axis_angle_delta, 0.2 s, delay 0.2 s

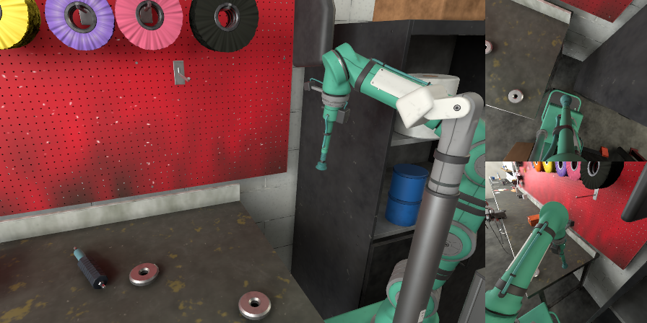R 335 143 334, 18 -3 -98, 48 -87 11, 40. Camera -399 651 703, 88 -31 -38, -33 -94 0

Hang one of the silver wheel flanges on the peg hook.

position: -2.4 4.0 -4.5; rotation: 0.04 -0.15 0.99 16.3
